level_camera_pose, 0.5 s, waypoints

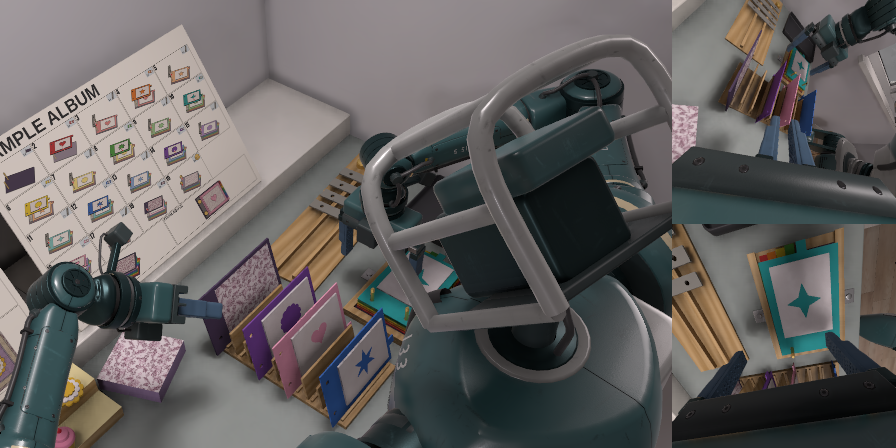R 69 949 873, -1 100 0, 81 1 -58, 110. L -168 853 699, 69 61 39, 72 -54 -44, 14. Base. Camera 1037, 0 70 71, 100 0 0
R517737468499600500581501442110 L458713425569561539572446456014 B500500500

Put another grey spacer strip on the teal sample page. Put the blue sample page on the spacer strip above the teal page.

R507738496499600500583501444110 L463715420566563540574452453014
